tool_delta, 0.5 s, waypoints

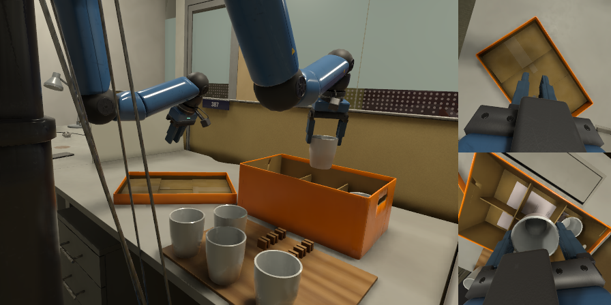R 294 134 869, 0 98 20, 100 1 -4, 79. L -193 181 1021, -40 86 30, 59 0 81, 22. Base. Camera 387, 1 21 98, 100 -5 0

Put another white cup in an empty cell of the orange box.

R527515505501501490490 L500500500 B499500500
